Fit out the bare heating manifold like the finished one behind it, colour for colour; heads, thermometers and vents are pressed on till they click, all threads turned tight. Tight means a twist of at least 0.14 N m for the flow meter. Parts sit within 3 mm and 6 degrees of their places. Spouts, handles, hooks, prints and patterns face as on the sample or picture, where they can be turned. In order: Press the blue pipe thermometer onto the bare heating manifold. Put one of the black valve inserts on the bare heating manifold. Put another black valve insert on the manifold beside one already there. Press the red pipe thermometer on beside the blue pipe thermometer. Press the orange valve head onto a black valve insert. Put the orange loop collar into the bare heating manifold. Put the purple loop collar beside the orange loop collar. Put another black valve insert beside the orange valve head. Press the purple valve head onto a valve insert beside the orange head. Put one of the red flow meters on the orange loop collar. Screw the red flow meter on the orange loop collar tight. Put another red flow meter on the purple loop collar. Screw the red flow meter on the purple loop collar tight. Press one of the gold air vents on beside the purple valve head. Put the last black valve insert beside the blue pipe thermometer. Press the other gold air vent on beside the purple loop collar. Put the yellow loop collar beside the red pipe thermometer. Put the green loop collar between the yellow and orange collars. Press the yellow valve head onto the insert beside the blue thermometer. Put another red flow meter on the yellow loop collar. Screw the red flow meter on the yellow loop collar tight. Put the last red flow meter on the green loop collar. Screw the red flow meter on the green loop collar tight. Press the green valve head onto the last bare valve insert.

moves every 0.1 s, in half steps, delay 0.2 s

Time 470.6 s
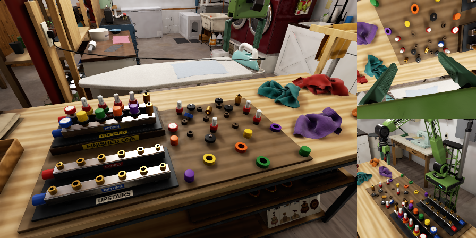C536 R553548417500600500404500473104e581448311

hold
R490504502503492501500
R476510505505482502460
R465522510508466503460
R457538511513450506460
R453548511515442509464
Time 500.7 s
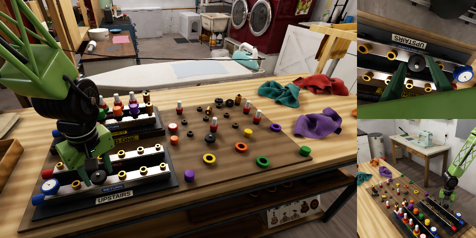C536 R445609330500600500430500429050e434450269

R593490559500492500500
R596498560500492500500
R596506562500492500500
R598510562502492499500
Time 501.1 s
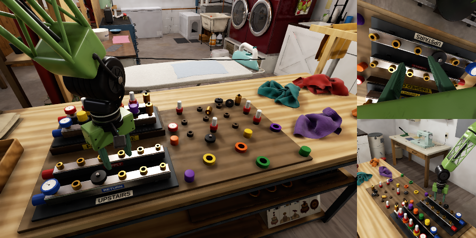C536 R461603340500600500434500425054e439450268

R598508560501492497500
R596506560501490497500
R596508562500490500500
R598508562500492500500
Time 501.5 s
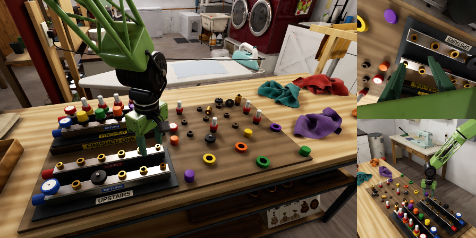C536 R482604353500600500438500421054e451456278

R598508562502492499500
R596508560501492497500
R596508560501492497500
R594510561500490500500
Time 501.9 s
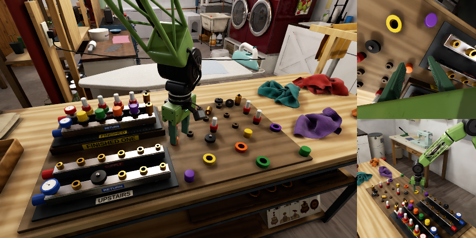C536 R503606366499600500444500417054e463465288

R594514557500490500500
R586520553502492499500
R556530538
R525532518
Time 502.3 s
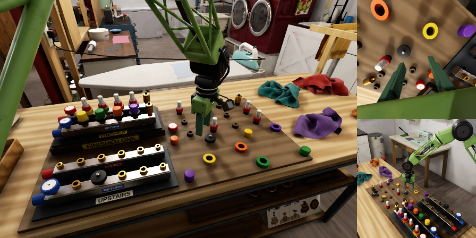C536 R523608379500600499450499413054e476475298

R507526506
R502514499
R499506498
hold
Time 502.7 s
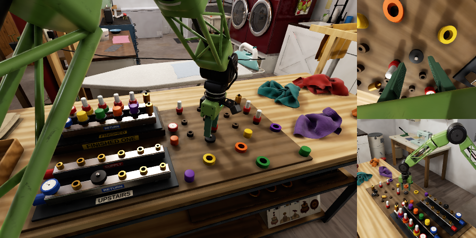C536 R529614383500600500451500413054e481482303

hold
hold
R502520499
R504538498
R504544498
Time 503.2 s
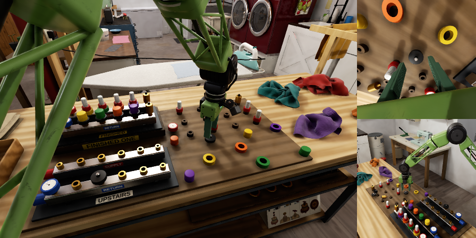C536 R529615383500600500451500413054e482482303

R500534500
R500522500
R500514500
hold
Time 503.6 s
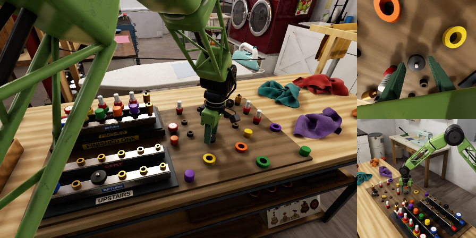C536 R529623382500600500451500413054e484485306

hold
R500500500499500498475
hold
R500500500500500500500
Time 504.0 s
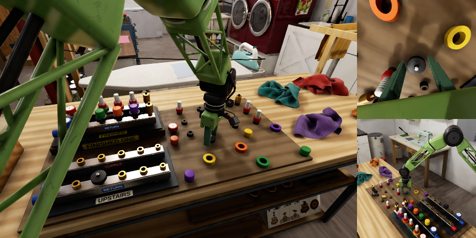C536 R529624382500600500451500413054e484486307

R500500500
hold
hold
hold
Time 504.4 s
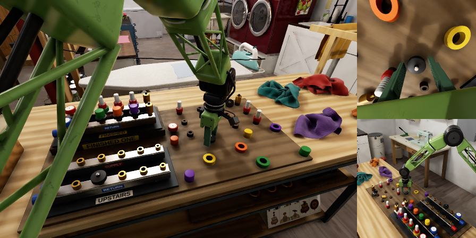C536 R529624382500600500451500413050e484486307

hold
hold
R500492500
R497482497
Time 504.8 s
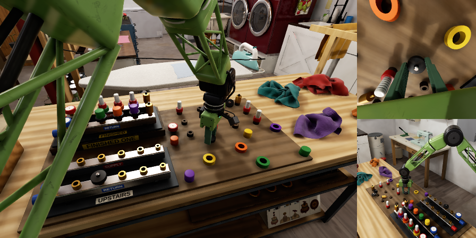C536 R529624382500600500451500413039e484486307

R475470482
R452462466
R431460452
R423468447
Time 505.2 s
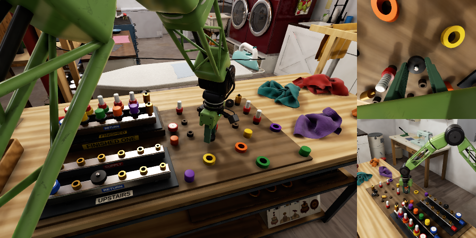C536 R527621381500600500451500413039e482483305

R417474443499500503500
R416474441
R416476441
R417476443
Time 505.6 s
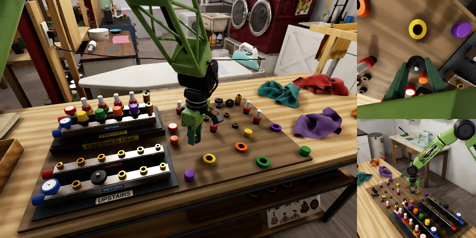C536 R511614370500600500451501413039e471472295

R418476441501500502500
R416476441
R418474441499500503500
R417476443
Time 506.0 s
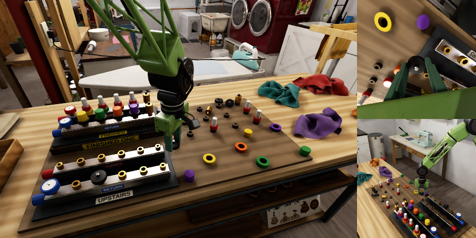C536 R493609357500600501451501413039e460462284

R417476443
R417478443
R418486442501500502500
R427494448
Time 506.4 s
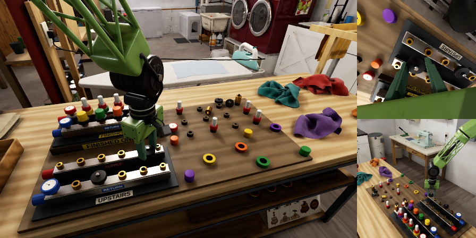C536 R473603343499600501451500413039e446452270

R452512468
R480528487
R497526497
R500512500
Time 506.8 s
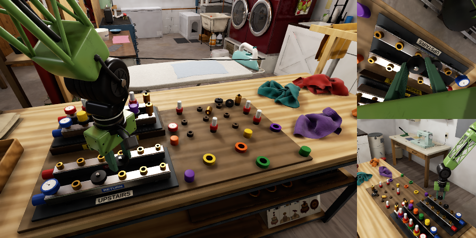C536 R460603334499600502451501413039e440449264

R501504502
R501504502
hold
hold
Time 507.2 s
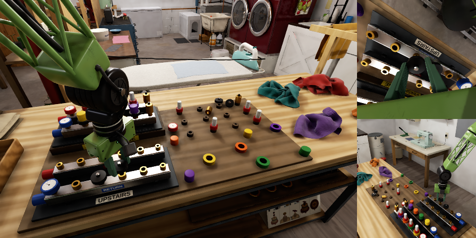C536 R460606334498600501450500413039e441450267

hold
R500506500
R500512500497500499500
R500514500
R500514500
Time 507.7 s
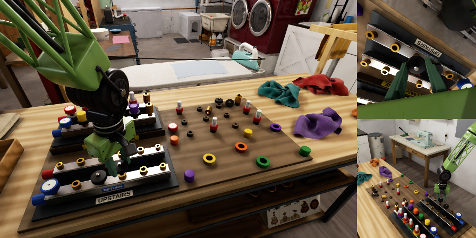C536 R460607334498600501450500413039e441450268

R499514498
R500516500
R500518500
R500520500
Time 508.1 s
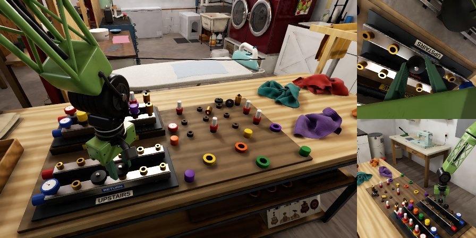C536 R460610334499600500451499413039e442452271

R500522500
R500524500
R500520500
hold
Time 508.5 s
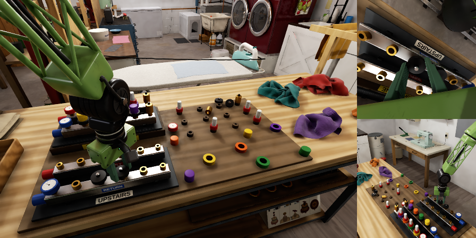C536 R460612334499600500451500413039e442453273

hold
R500512500
R500508500
R500506500
R500504500500500500511
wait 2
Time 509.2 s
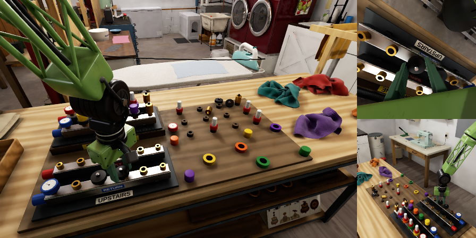C536 R460613334499600500451500413039e442453273

hold
R500496500
R500472500
R505448507500498500503
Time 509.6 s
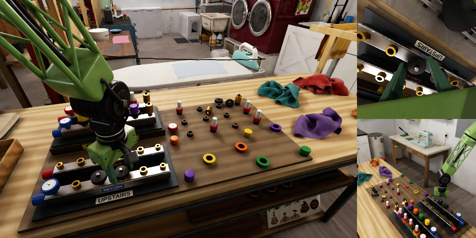C536 R460613334499600500451500413050e442453273

R521450537500496500500
R539472575500492500500
R550496596498488501500
R551504600500488500500
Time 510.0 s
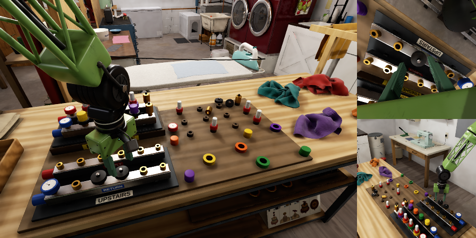C536 R461604337499600501452500412053e441451268

R553512604499488498500
R552512602501488497500
R552512602502488499500
R553512599502488499500
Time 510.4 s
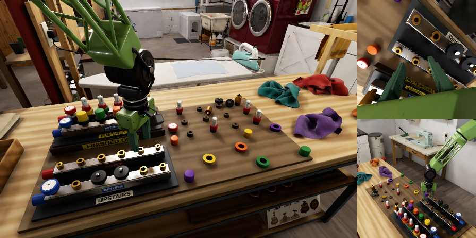C536 R472605358499600499460499409053e448458282

R553514599502488499500
R551514600502488499500
R549518599502490499500
R545526590500490500500
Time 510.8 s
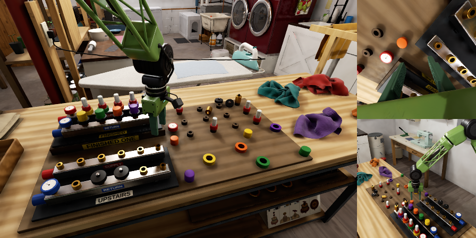C536 R485607383499600500469499405053e457471301

R530532557
R515534526502498499500
R503524507
R501516502
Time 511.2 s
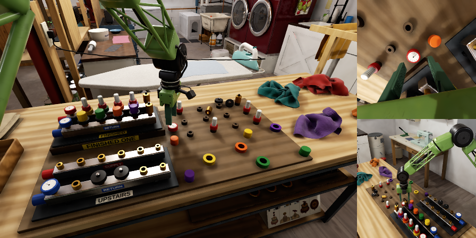C536 R493612398499600499475499403053e461480311

hold
hold
hold
R502516499
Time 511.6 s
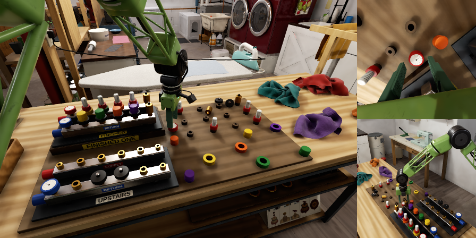C536 R493616399500600500475500403053e462482313

R504532498
R504534498
R501524497
R499516498
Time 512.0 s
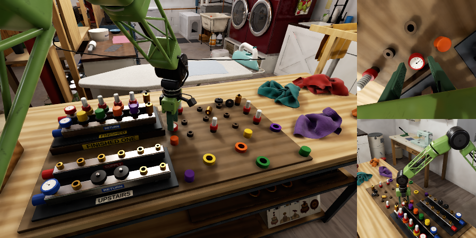C536 R494621399500600500475500403053e463484315

R500512500499500498475
hold
hold
hold
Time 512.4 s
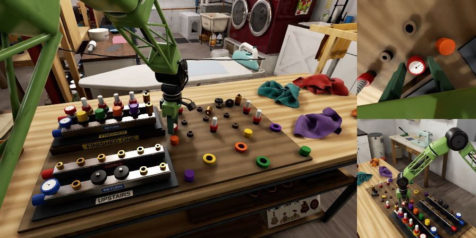C536 R494624399500600500475500403047e463485316

hold
hold
hold
R500492500
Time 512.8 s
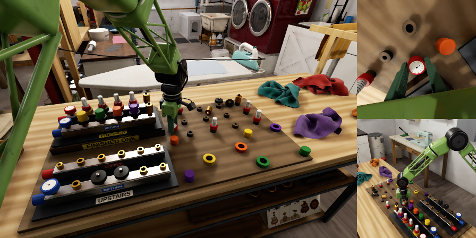C536 R494624399500600500475500403038e463485316

R497480499500502500500
R485456489500518500500
R468436479500536500500
R443436461500552500500
R423452449500562500500
